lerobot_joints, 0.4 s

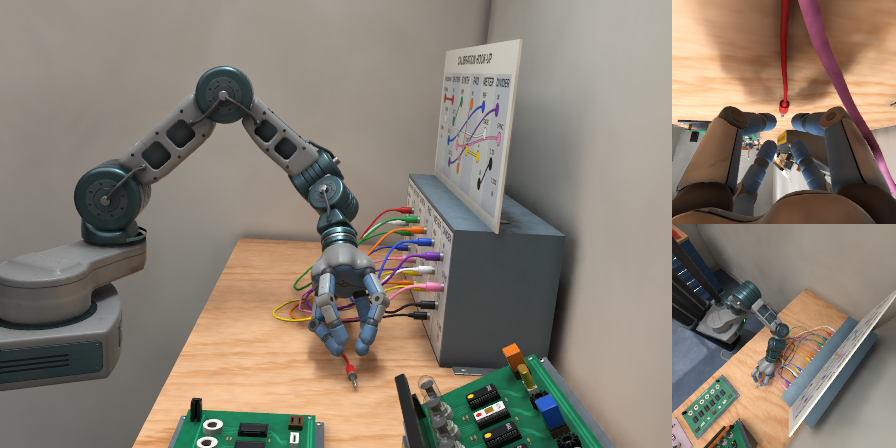R joints -45 62 38 101 54 22 9, 485 -248 54, -16 -74 -66, 60 -60 53, 34, tips 0 -26 158, 26 0 158, 0 26 158, -27 0 158. Torso joints 551. Base. Camera 87 -1054 447, 40 89 -23, 92 -39 6
{"j1.pos": -44.9, "j2.pos": 62.3, "j3.pos": 38.2, "j4.pos": 101.1, "j5.pos": 54.2, "j6.pos": 22.1, "j7.pos": 9.4, "grip.pos": 21, "thumb_x.pos": 0.0, "thumb_y.pos": -26.4, "thumb_z.pos": 157.6, "index_x.pos": 26.3, "index_y.pos": 0.0, "index_z.pos": 157.7, "middle_x.pos": 0.0, "middle_y.pos": 26.3, "middle_z.pos": 157.6, "ring_x.pos": -26.5, "ring_y.pos": 0.0, "ring_z.pos": 157.5, "t1.pos": 550.6, "forward.pos": 0.0, "left.pos": 0.0, "turn_left.pos": 0.0}

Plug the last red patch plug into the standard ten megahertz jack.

{"j1.pos": -46.3, "j2.pos": 65.9, "j3.pos": 42.0, "j4.pos": 99.8, "j5.pos": 52.2, "j6.pos": 18.9, "j7.pos": 10.2, "grip.pos": 21, "thumb_x.pos": 0.0, "thumb_y.pos": -26.1, "thumb_z.pos": 157.6, "index_x.pos": 26.2, "index_y.pos": 0.0, "index_z.pos": 157.7, "middle_x.pos": 0.0, "middle_y.pos": 26.1, "middle_z.pos": 157.8, "ring_x.pos": -26.6, "ring_y.pos": 0.0, "ring_z.pos": 157.5, "t1.pos": 551.1, "forward.pos": 0.0, "left.pos": 0.0, "turn_left.pos": 0.0}
